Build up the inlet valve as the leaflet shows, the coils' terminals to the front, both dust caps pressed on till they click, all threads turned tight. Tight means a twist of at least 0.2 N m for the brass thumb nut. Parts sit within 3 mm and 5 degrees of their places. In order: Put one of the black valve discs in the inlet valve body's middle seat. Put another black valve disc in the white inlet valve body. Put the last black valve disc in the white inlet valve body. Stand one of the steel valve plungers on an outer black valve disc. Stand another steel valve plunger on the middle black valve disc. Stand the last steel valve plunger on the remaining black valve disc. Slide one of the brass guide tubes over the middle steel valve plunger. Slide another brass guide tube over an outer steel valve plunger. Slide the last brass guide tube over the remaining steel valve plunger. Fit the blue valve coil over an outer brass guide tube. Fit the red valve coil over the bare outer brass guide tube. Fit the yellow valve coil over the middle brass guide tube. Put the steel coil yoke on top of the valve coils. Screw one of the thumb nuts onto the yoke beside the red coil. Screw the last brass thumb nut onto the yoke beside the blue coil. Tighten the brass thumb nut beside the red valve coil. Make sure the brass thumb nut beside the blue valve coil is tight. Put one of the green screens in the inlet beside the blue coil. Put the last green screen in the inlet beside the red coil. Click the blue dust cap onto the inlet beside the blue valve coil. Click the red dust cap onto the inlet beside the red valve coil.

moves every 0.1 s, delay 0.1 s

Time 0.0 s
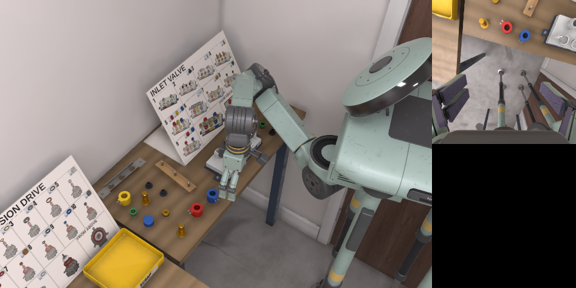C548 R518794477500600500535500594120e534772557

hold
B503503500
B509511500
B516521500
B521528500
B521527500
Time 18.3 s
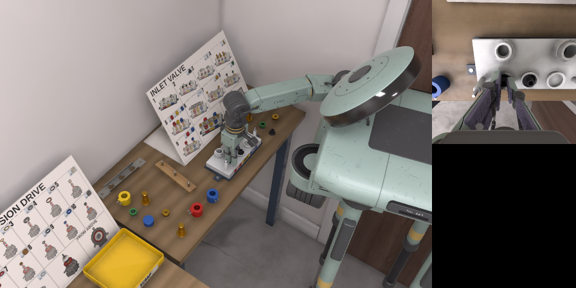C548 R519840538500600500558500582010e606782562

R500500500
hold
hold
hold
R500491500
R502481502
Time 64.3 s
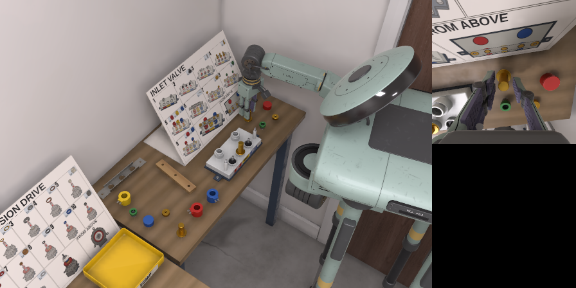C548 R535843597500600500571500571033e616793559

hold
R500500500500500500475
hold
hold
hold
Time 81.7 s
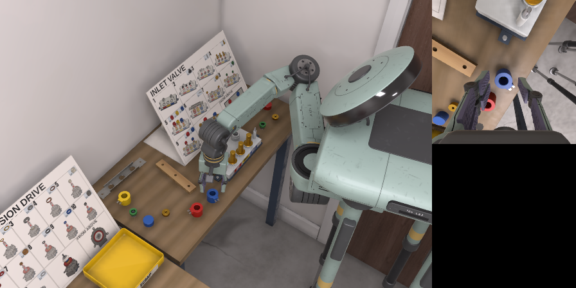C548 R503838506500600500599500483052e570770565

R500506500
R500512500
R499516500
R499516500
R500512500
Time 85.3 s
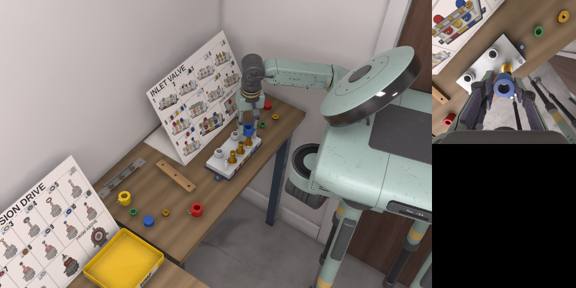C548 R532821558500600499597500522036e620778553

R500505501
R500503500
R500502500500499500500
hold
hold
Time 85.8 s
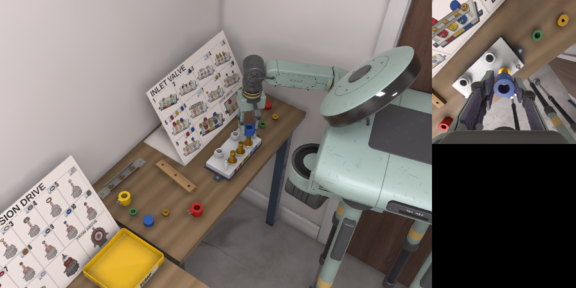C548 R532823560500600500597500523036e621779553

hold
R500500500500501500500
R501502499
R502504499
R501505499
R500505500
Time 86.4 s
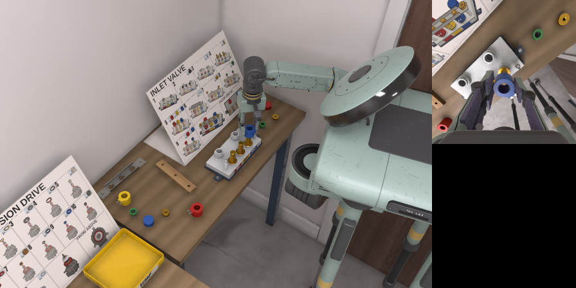C548 R533825560500600500597500523036e621780553

R500505500
R500505500
R500505500
R500505500
R500505500
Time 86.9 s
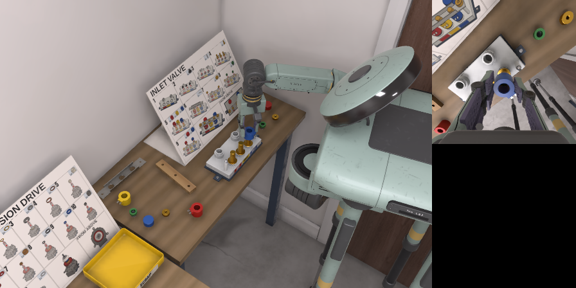C548 R533827560500600500597500523036e622781553

R500505500
R500506500
R500505500
R500505500
R500505500
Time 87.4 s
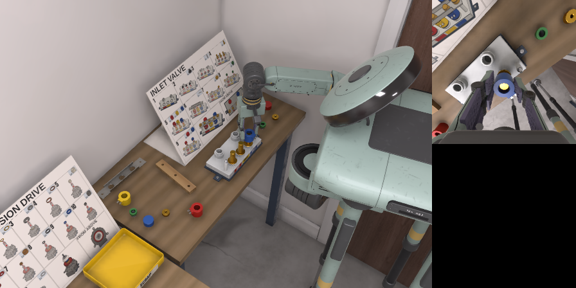C548 R533830560500600500597500523036e622783554

R500506500
R500505500
R500505500
R500505500
R500505500
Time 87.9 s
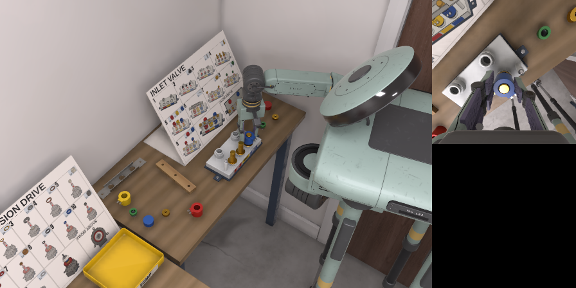C548 R533833560500600500597500523036e622784554

R500505500
R500505500
R500504500
R500502500
hold
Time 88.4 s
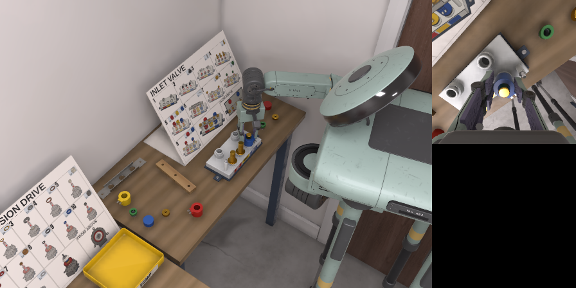C548 R533836560500600500597500523036e622785554

hold
R500501500500500500510
R500501500500501500508
hold
R500500500500500500500
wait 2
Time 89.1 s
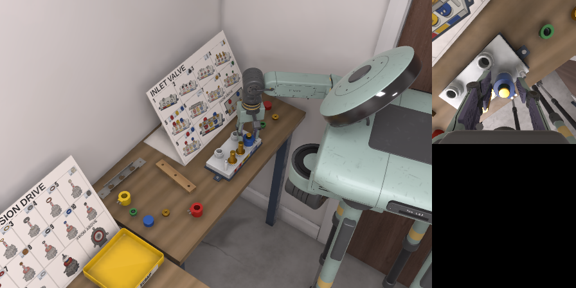C548 R533836560500600500598500522046e622785554

hold
hold
hold
hold
R500491500
R499483499500501500500
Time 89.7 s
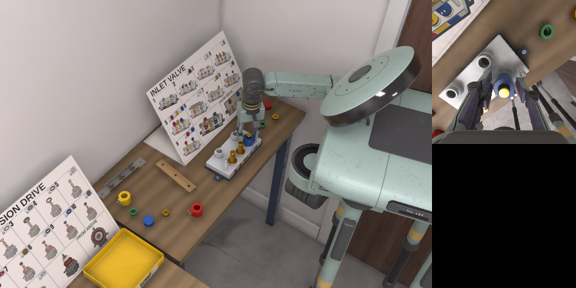C548 R533836560500600500598500522044e622786554

R497477495500504500500
R494478489500509500508
R489485481500516500500
R484493472500523500500e485475501
R478499464500531500500e479471502
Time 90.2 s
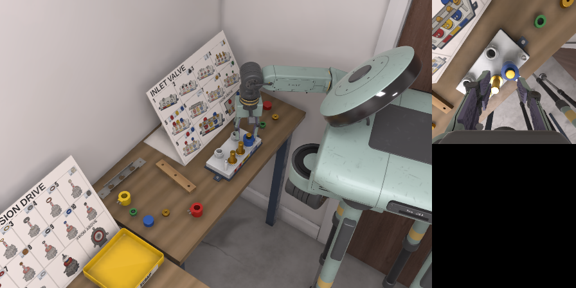C548 R529826554500600500600500505052e620779554

R475501458499536500500e472478507
R473502454499539500500e465490514
R473502453499539500500e459498518
R472502452500540500500e452501519
R472501453500540501500e448503517
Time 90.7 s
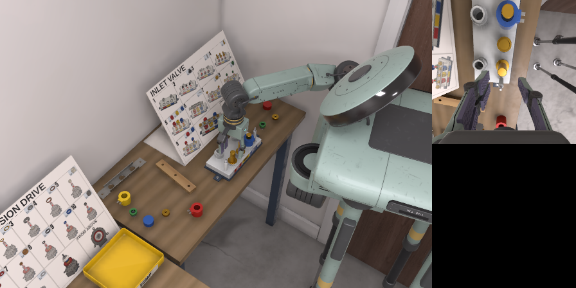C548 R516826531501600500583499444052e604769559

R472501454500540501500e446502514
R472502453499540501500e441502510
R473502454499540501500e440501505
R473502454499539501500e439501501
R475501458499537500500e441502497
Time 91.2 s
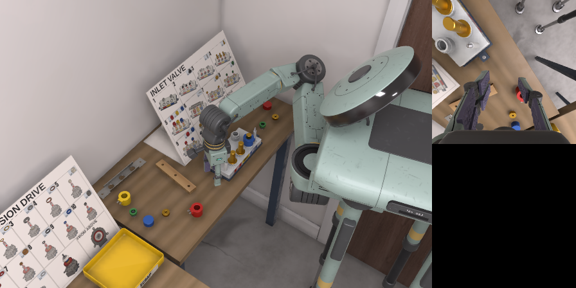C548 R502827507500600500526500403052e574769565

R477503461500534500500e445504495
R482508470500526501500e457508494
R487514478499519501500e470506494
R492521487499512501500e482506497
R496524493500506500500
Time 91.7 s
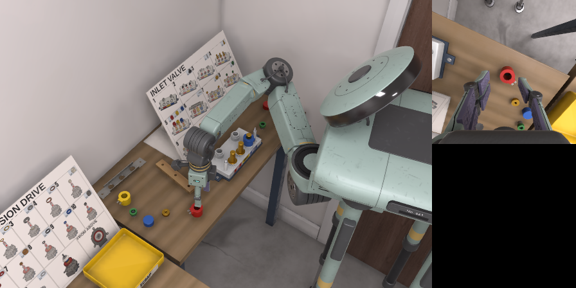C548 R492832491501600500478500403052e549771562

R499517498500502500500
R499509499
hold
hold
hold
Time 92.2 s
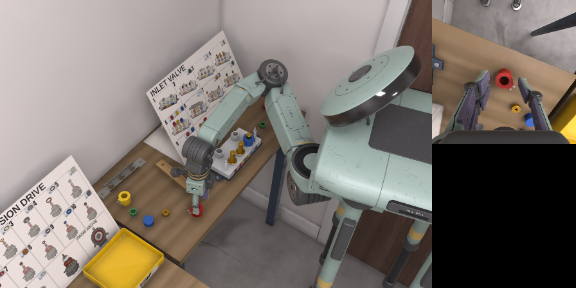C548 R491838490501600500475500403052e545773562

R500506500
R500512500
R500517500
R500517500
R500512500500500501500
R500505500
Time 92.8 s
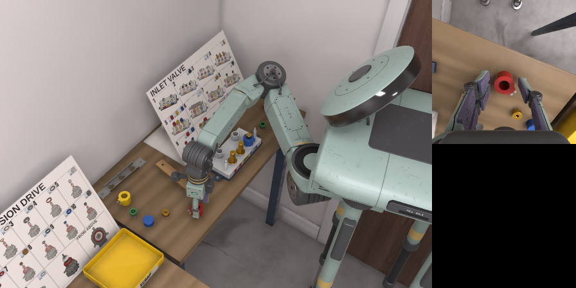C548 R491844490501600500475500403052e544775562

R500501500
hold
R500500500500500500472
R500500500
hold
hold
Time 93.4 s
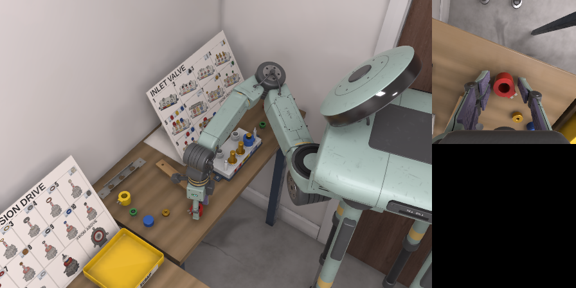C548 R491845490500600500475500403048e545775562

hold
hold
hold
hold
hold
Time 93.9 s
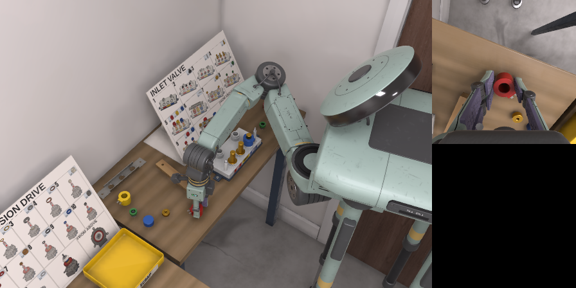C548 R491845490500600500475500403036e545775562

hold
R501494502500498500500
R502487504500495500500
R505485510500488500500
R509486517500480500500
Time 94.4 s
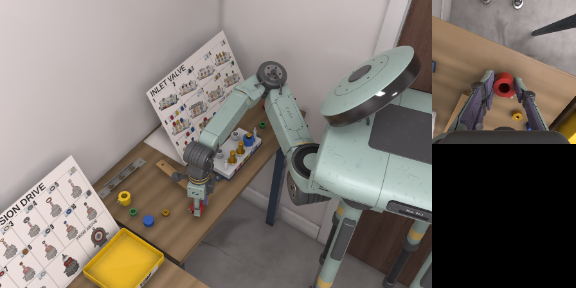C548 R492843491500600500478500402036e546775563

R514485526500470500500
R517482532500462500500
R519480535500458499500e538522511
R521478538501455499500e540522509
R522478540501454499500e545506503
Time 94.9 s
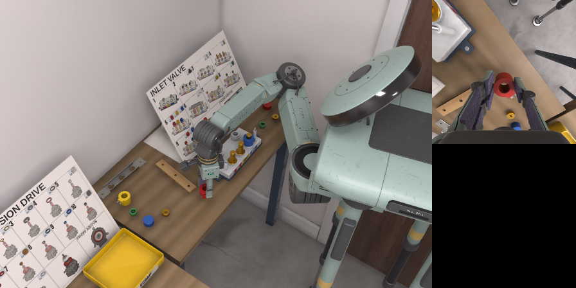C548 R499834504499600499532499405036e563782568

R522478539501453499500e551487497
R521477539501453500500e552479491
R521477539500453500500e549483489
R520478538500455499500e543486488
R519480536501457499500e538488488
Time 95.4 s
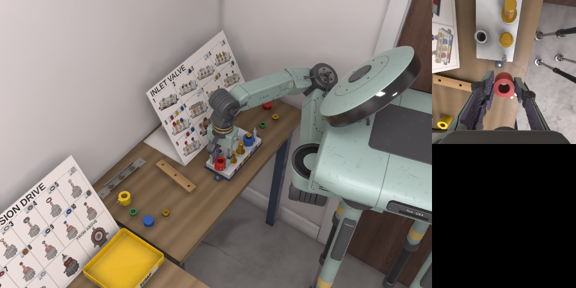C548 R510823524499600499591500459036e588779566

R516486529501464500500e529494490
R513493523500471500500e523495491
R509506516500479500500e517496492
R505516510501487500500e511501496
R502518505501494500500
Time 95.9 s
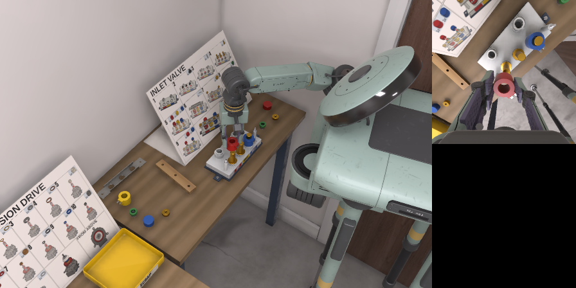C548 R518817538500600499599500517036e603776561

R501512502
R501506500
R500503500500500500500
hold
hold
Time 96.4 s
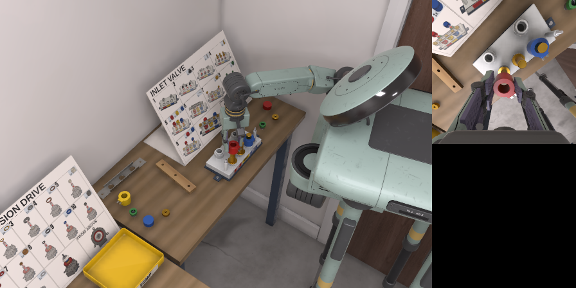C548 R518823539500600500597500522036e605778561

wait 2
R500501499
R501503499
R501504499
R500505500
R500505500
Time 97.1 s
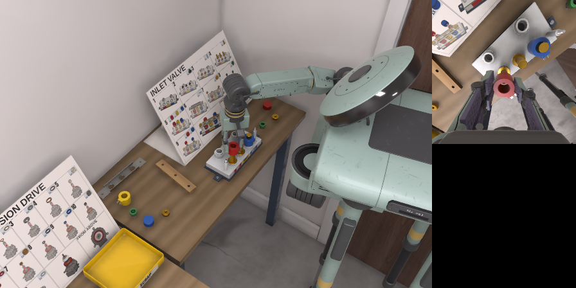C548 R519825539500600500597500522036e605778562

R500505500
R500505500
R500505500
R500505500
R500505500
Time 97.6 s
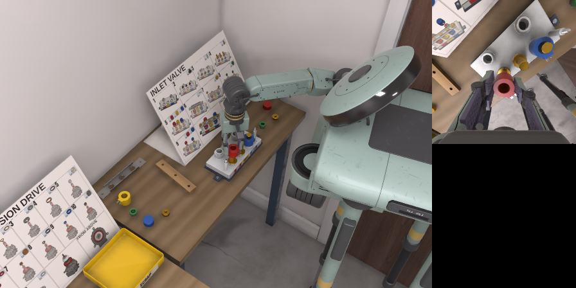C548 R518827539500600500597500522036e605780562

R500505500
R500505499
R500505500
R500506500
R500506500
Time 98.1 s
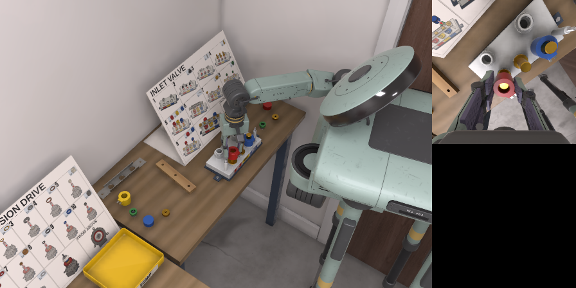C548 R518830539500600500597500522036e605781562

R500505500
R500505500
R500505500
R500505500
R500505500
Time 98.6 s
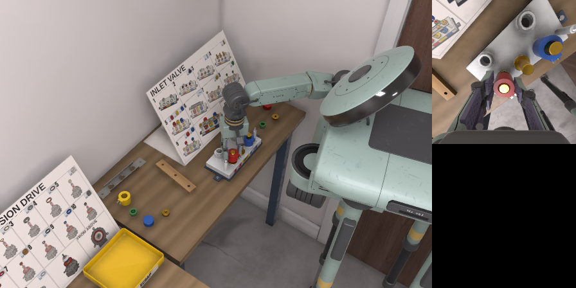C548 R518833539500600500597500522036e605783563

R500505500
R500505500
hold
R500501500
hold
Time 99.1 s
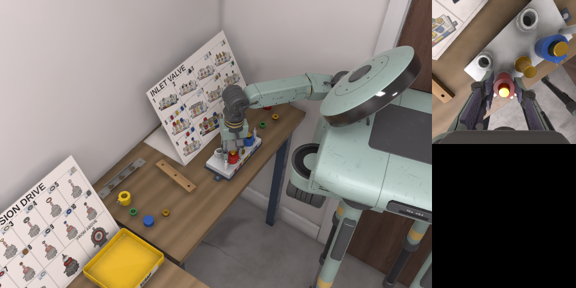C548 R518836539500600500597500522036e605784563

hold
R500500500500500500510
R500500500500500500508
hold
hold
hold
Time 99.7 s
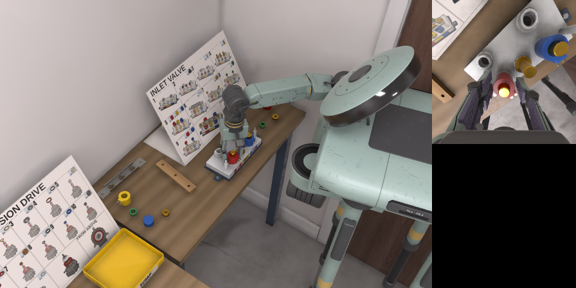C548 R518836539500600500597500522044e605784563

hold
R500491500
R499482499500501500500
R494474497500503500500
R488473495500507500508
R479480491500512500500
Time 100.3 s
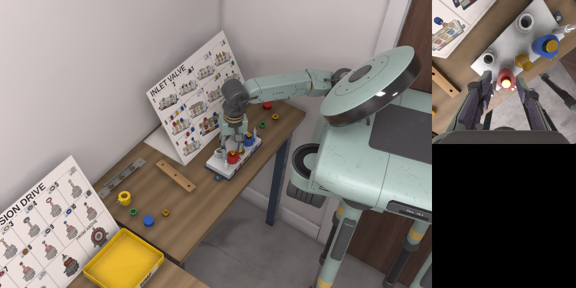C548 R517828538500600500598500519044e604781562

R470491486500517500500
R460501482500522500500
R454506480500526500500e447485505
R450509478500528500500e441494506
R450509478500528501500e441505505
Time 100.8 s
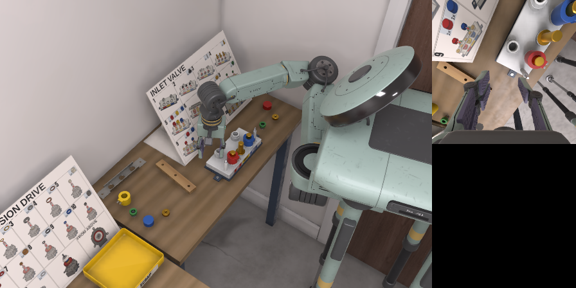C548 R498825530501600500599499483052e584770564

R450509478500529501500e441508502
R450510478500529501500e443503496
R450510478500528501500e446498491
R449510477500529501500e445508490
R450510478500529501500e447512488
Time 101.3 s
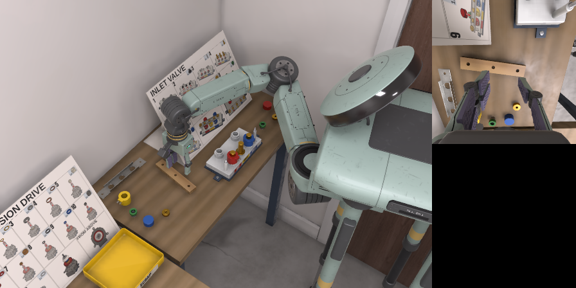C548 R472830519501600500578499437052e554770563

R450510478500528501500
R451509478500527501500
R451510479501528501500
R452510480501528501500
R456509481500525501500
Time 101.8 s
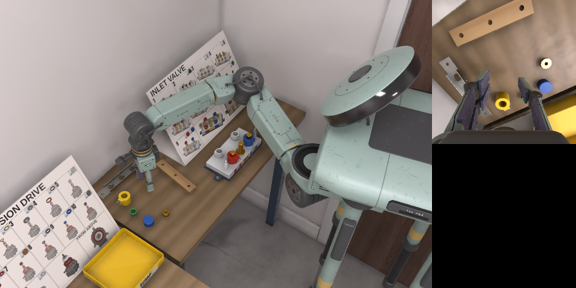C548 R447835507501600500537500407052e527773553

R464507484500520502500
R474505489500515502500
R485503494500509501500
R493502498
hold
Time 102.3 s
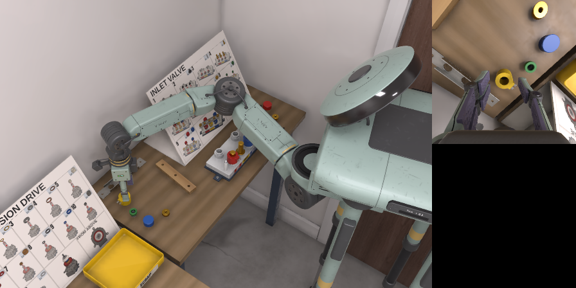C548 R433838501501600500510500400052e513775543

hold
R500500500
hold
R500501500
R500506500
R500512500
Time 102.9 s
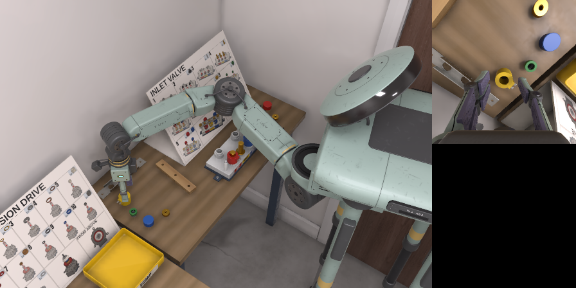C548 R432838501500600500510500400052e513775543

R499517500
R499517500500499500500
R500512500
R500506500
hold
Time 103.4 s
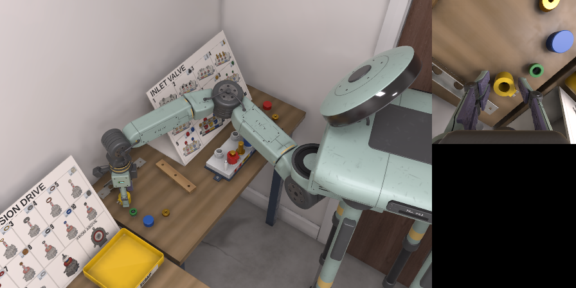C548 R432845501500600500511500401052e512778543

R500500500
R500500500500500500472
hold
hold
hold
hold
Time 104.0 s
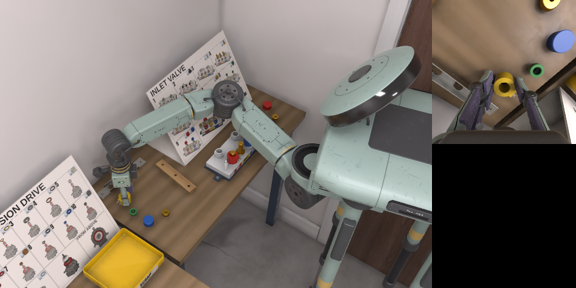C548 R432845501500600500511500401037e512778543

hold
hold
hold
hold
hold
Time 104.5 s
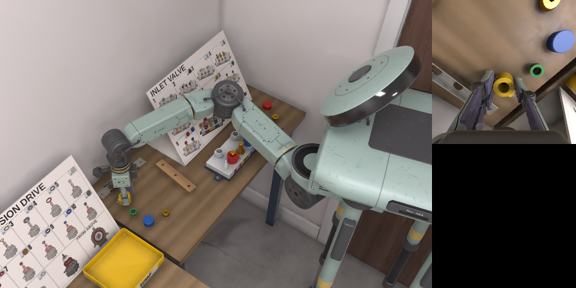C548 R432845501500600500511500401036e512778543

R502494500
R505488502500498500500
R513487507500494500500
R522490512500489500500
R533490517500484500500
R541488521500481500500
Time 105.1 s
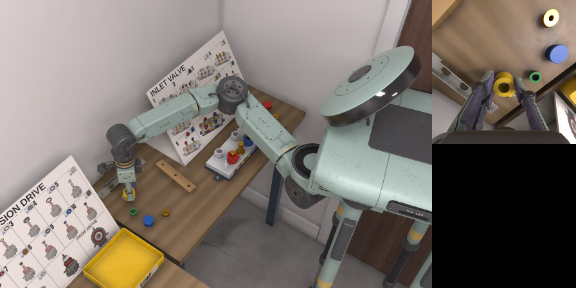C548 R437841503500600500519500402036e517776547

R546488524500479499500
R547488525500478499500
R548488525500477499500
R548487525500477499500
R548487525500478499500
